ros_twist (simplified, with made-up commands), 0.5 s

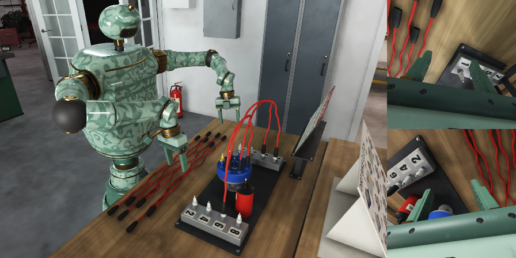R 444 -179 163, 15 1 -99, -94 30 -14, 70. L 453 270 141, 15 -4 -99, 96 24 14, 70. Base. Camera 897 -833 709, -45 77 -46, 87 50 -2

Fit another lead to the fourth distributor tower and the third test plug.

right_twist: {linear: {x: -0.056, y: -0.107, z: -0.106}, angular: {x: -0.64, y: 0.25, z: 0.24}}
right_gripper: {position: 0.070}
left_twist: {linear: {x: -0.054, y: 0.050, z: -0.084}, angular: {x: 0.66, y: 0.20, z: -0.20}}
left_gripper: {position: 0.070}
cmd_vel: {linear: {x: 0.000, y: 0.000}, angular: {z: 0.000}}
